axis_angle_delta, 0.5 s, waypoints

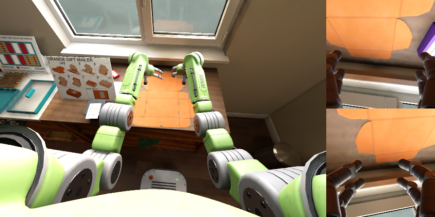R 744 -57 173, 53 17 -83, -8 99 15, 60, tips 18 -38 147, 18 38 147, -18 38 147, -18 -38 147. L 729 140 163, 50 -10 -86, 3 99 -10, 126, tips 18 74 147, 18 -74 147, -18 -74 147, -18 74 147. Base. Head 4 59. Camera 103 6 781, 51 4 -86, 8 -100 0

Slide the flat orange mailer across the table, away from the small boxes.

right position: -0.7 -0.2 -9.2; rotation: -0.66 0.61 0.44 3.4; gripper: 6.1; thumb: 0.0 0.0 0.0; index: 0.0 0.0 0.0; middle: 0.0 0.0 0.0; ring: 0.0 0.0 0.0
left position: 0.0 0.6 -8.2; rotation: 0.83 0.28 0.48 1.9; thumb: 0.0 0.0 0.0; ring: 0.0 0.0 0.0
base: 0.0 0.0 0.0
head: -0.1 -0.1
